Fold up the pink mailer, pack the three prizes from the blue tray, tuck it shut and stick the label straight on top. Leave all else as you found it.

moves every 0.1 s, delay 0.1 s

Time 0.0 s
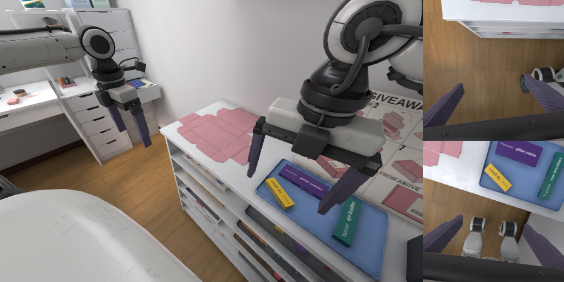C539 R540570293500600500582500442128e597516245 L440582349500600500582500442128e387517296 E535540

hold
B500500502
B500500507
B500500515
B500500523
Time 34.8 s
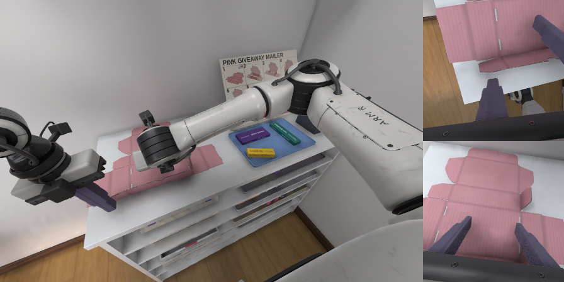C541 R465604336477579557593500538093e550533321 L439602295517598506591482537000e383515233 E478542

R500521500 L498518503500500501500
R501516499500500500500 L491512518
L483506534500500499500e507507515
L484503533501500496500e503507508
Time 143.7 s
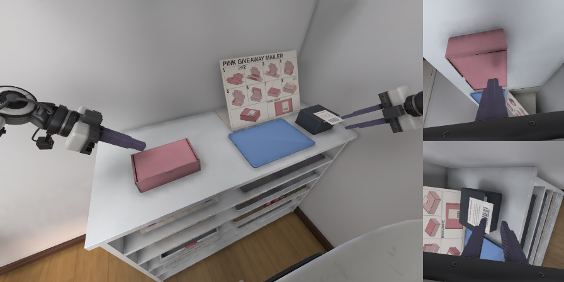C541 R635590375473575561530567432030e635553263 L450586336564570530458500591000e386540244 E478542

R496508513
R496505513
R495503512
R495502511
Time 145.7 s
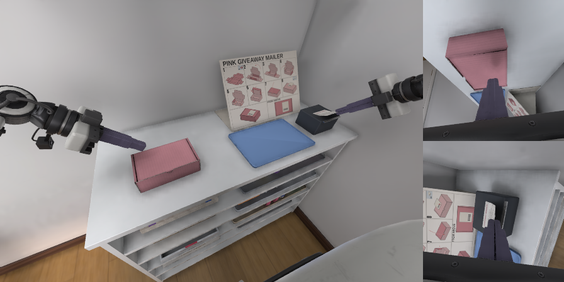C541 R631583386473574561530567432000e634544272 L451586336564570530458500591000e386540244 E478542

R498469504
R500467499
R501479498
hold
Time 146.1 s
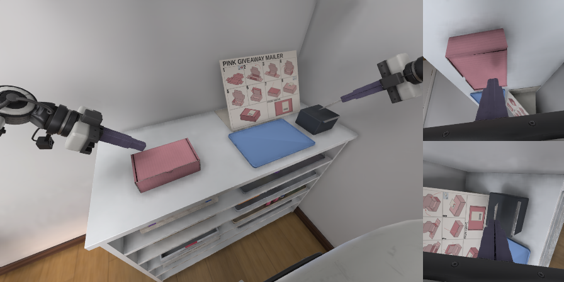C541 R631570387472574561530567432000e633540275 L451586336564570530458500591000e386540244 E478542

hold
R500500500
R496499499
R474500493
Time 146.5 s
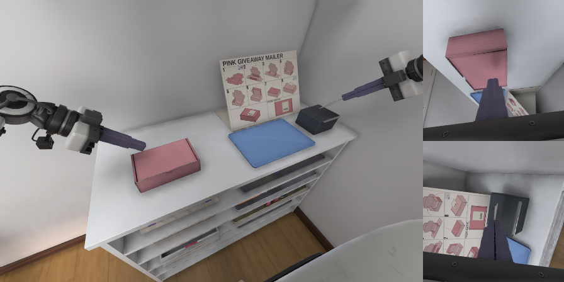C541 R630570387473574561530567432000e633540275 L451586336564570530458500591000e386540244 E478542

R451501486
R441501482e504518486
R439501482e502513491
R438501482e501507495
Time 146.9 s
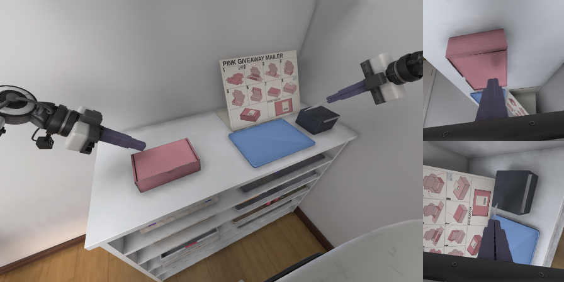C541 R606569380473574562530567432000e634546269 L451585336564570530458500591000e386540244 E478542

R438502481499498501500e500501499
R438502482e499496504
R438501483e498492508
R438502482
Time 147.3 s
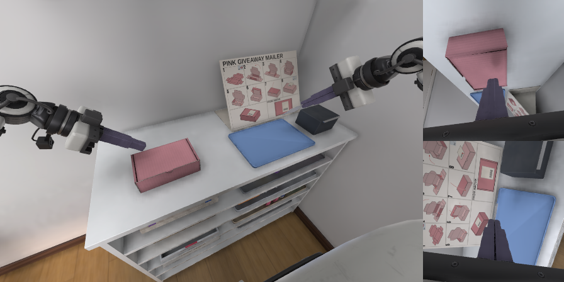C541 R583570374472574561531567432000e634546269 L451586336564570530458500591000e386540244 E478542

R439500482
R439501482500499500500
R439501482
R439501482500499501500
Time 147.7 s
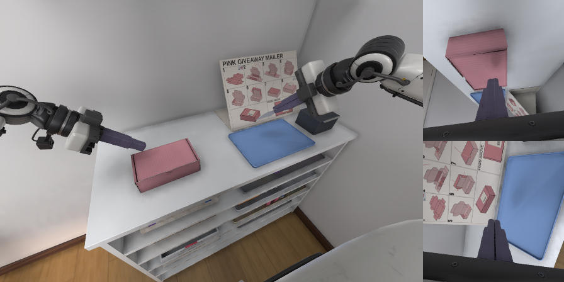C541 R556571366473574561532567433000e632538277 L451586336564571530458500591000e386540244 E478542

R439500482
R438501482e469462536
R438501482e462459536
R439500482500499501500e454464535
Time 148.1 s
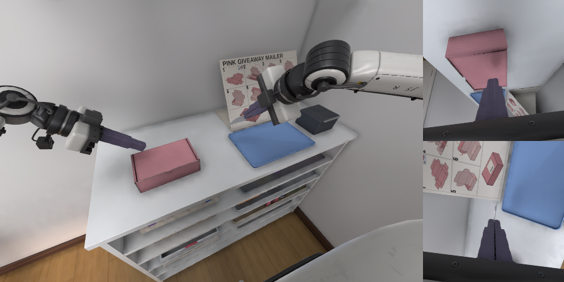C541 R529571358472574561532567433000e622523291 L451586336564571530458500591000e386540244 E478542

R440501482e448469533
R440502482e444472530
R439502482500499500500e439476526
R439504481e437484522
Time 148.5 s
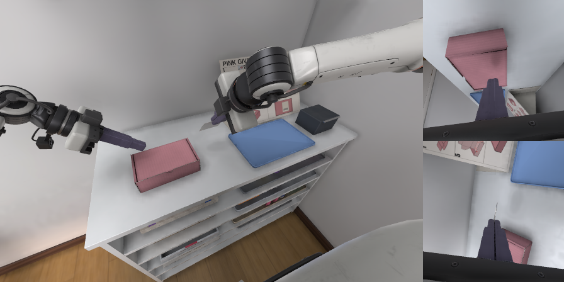C541 R503572350472574561532567433000e599509306 L451586336564571530458500591000e386540244 E478542

R440508480e437489517
R442513479500499501500e436494512
R447515479e440499507
R467510487
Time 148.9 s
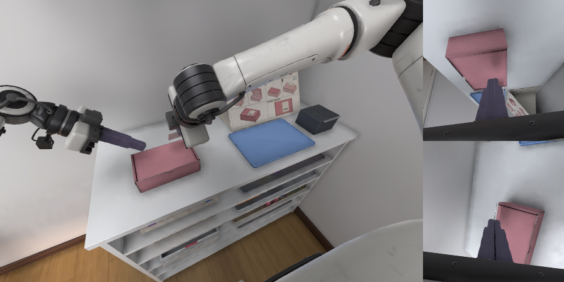C541 R477576341471574560533567433000e570503314 L451586336564571530458500591000e386540244 E478542

R489503496
R500500500
hold
hold
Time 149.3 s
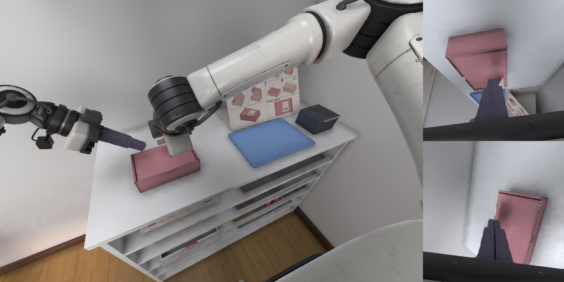C541 R471578339471574560533567433000e560503314 L450585336564571530458500591000e385540244 E478542

R501505501
R501509501
R500511500
R500509499
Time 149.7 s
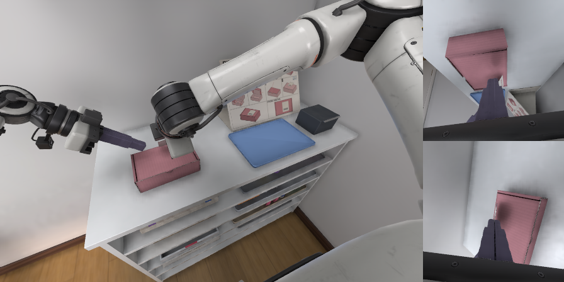C541 R472580339471574560533567433000e560504315 L451585336564570530458500591000e386540244 E478542

R501508497
R503508495 L502500502
R504511493 L515503510500499500500e508496512
R505514491 L529507518
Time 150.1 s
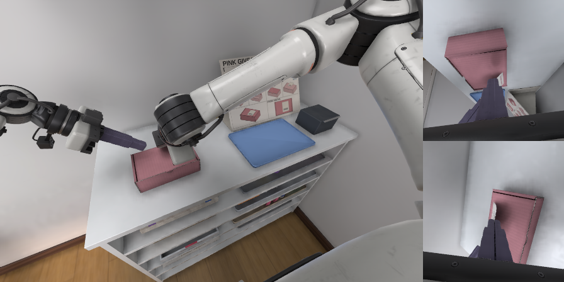C541 R473584337471574560533567434000e559507316 L453586338564570531457500590000e387539246 E478542

R505516490 L536509522
R504517492 L535510522500499500500
R503518493e494507503 L527514517
R502517496e495506503 L518519512
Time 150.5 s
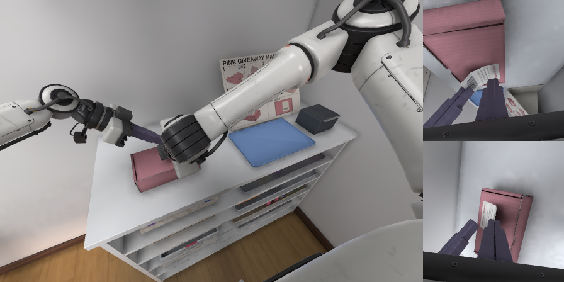C541 R474591334471574560533567433000e558509317 L466589346564570531457501590000e394539254 E478542

R501511497 L508518506501499500500
L503513502
L500506500
hold
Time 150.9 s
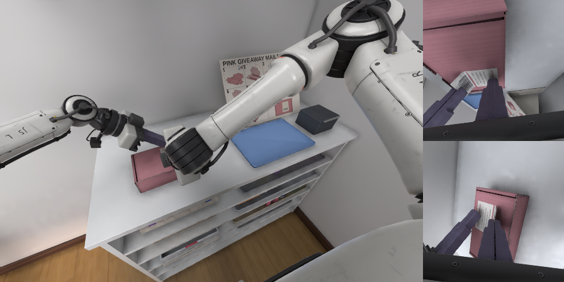C541 R475594333470573561532568434000e557511318 L470595348564570532456500590000e398543258 E478542

L500505499499500501500
hold
L499505499
R500500500500500500500
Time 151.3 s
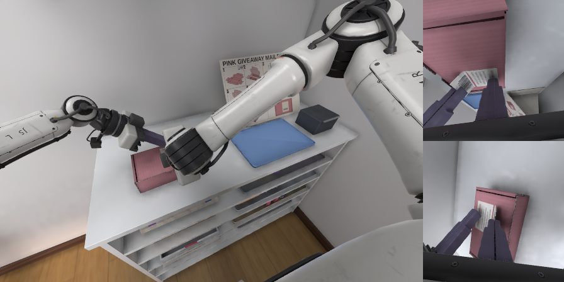C541 R474594333470573561532568434000e557511318 L470595348564570532455500590000e398543258 E478542

hold
hold
hold
R500500500500500500500
hold
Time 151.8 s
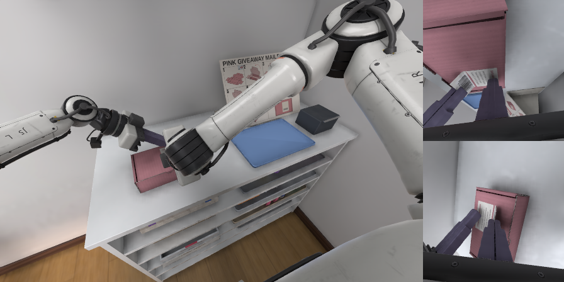C541 R474594333470573562532568434000e557512318 L470595348564570532455500590000e398543258 E478542

hold
hold
R500500500500500500512
hold
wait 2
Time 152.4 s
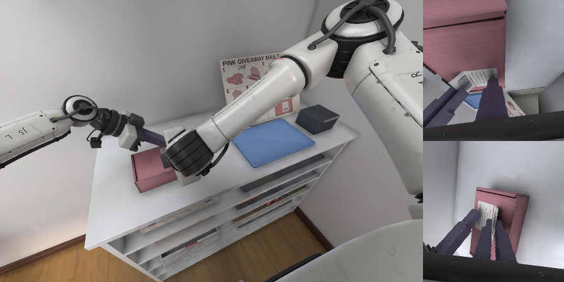C541 R475594333470573562532569435012e557512318 L470595348564570532456500590000e398543258 E478542

hold
R500500500499500499500
R500499500498500499500
R502498496
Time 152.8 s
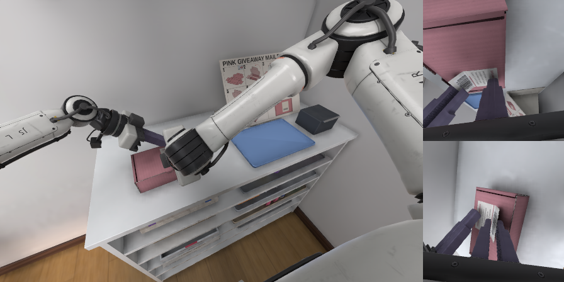C541 R474594333470573561532568434012e556512318 L470595348564570532455500590000e398543258 E478542

R506498489499500500500
R509500482498500499500
R511502478496500498500
R510509479495500497500
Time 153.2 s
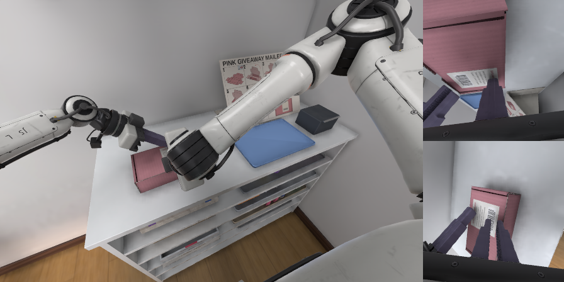C541 R478594326471576558533565432012e558510318 L470595348564570532455500590000e398543258 E478542

R508519484494500497500
R504524492494500497500e496509503 L501505496
R500522502496500498500e496509503 L504506490
R498515505498500499500 L507506484
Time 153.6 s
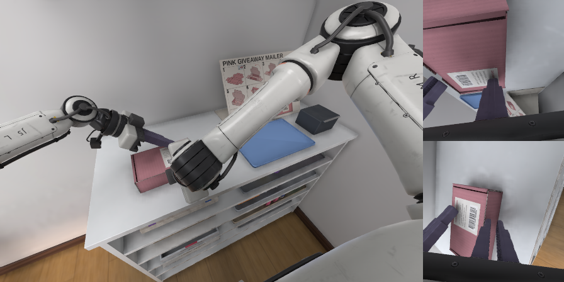C541 R480601322474581553536559427012e557513318 L470595348564570532455499589000e398543257 E478542

R499507503 L508506482
R499503502499500500500 L507506484
L508506483
L508506482
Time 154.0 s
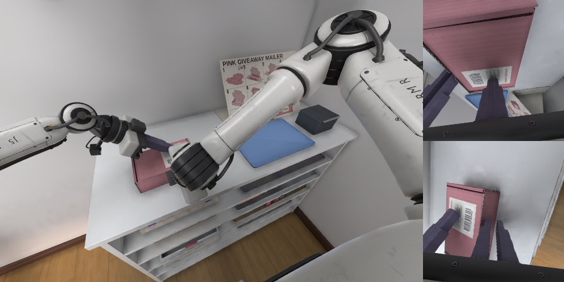C541 R480604322475582551536557426012e556515319 L473596342563570533455499589000e394542254 E478542

L508505482
L507505484
L507505484
R500500501 L506505486
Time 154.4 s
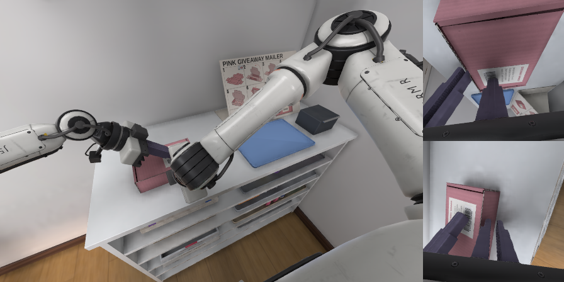C541 R480604322475582551536557426012e556515319 L476596335563570533455499589000e392541252 E478542

hold
hold
hold
R522484500498497500538 L489485493499501502540
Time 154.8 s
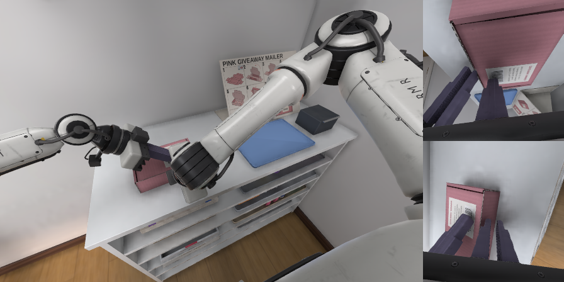C541 R480604323474582551536557426012e556515319 L477596333564570532455499589000e391540251 E478542

R544467501496494501500 L477468486500501503540
R551459502493491502500 L469463480502501505540
R547460505491487502500 L462472476503502508540
R545460508490485502500 L457477475503503510540e482480467
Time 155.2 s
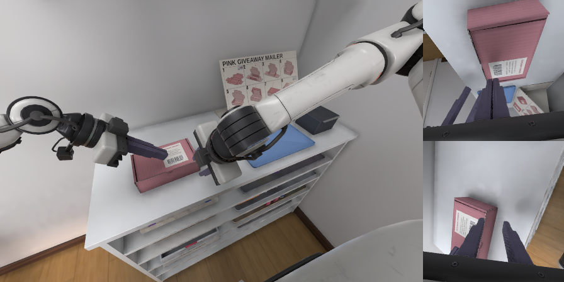C541 R497591324468585542543553426049e582510314 L467585326560573533456495590012e385534244 E478542

R544460507489485503500 L457477473503503511527e483481464
R528473504492490503500 L457477472503502510500e485485463
R509490501497496501500 L458478474503502510500
R500499500 L471486483502502507500
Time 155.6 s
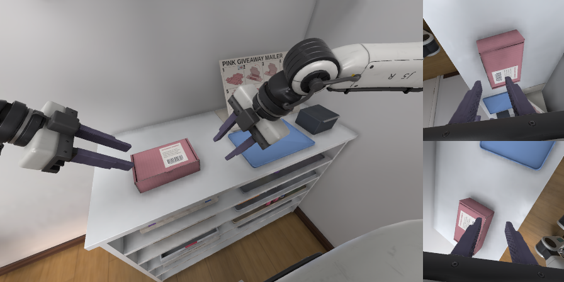C541 R511577326458587525553546429050e613516298 L448575315549579536461484590050e378527228 E478542

hold
L499500499
hold
hold
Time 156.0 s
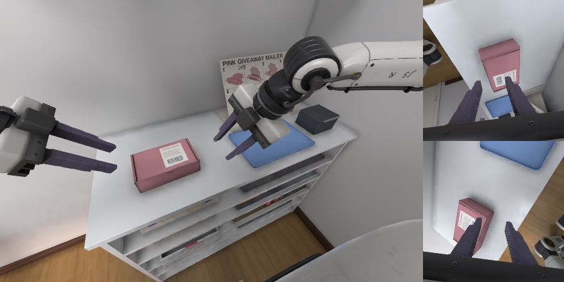C541 R511577326459588525553546429050e613516298 L443572312546581536463481591050e376525222 E478542

hold
hold
hold
hold
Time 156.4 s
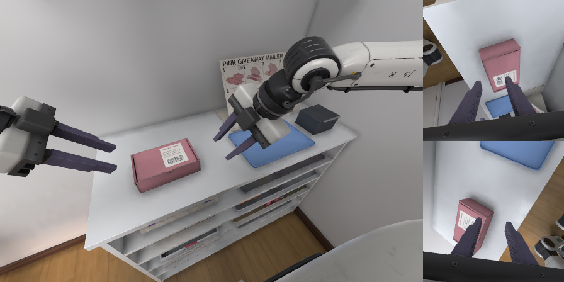C541 R511577326459588525553546429050e614516298 L443572312546581536463481591050e376525222 E478542

hold
hold
hold
hold
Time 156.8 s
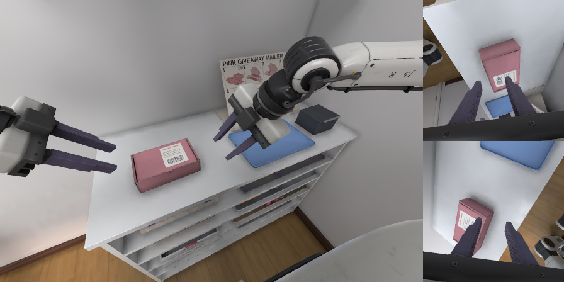C541 R511577326459588525553546429050e614516298 L443572312546581536463481591050e376525222 E478542

done
